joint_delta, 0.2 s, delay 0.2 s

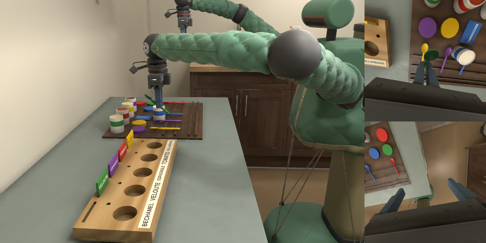R joints 133 46 -109 103 -59 97 -127, 703 -232 294, 0 0 -100, 0 -100 0, 110. L joints 122 53 -114 103 110 -87 42, 759 307 117, -1 -4 -100, -7 -100 4, 7. Torso joints 476. Base. Camera 596 1368 429, 7 -94 -34, -100 -7 -1

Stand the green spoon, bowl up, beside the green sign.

R500499500499500500500500 L522602499519404552422493 B500500500
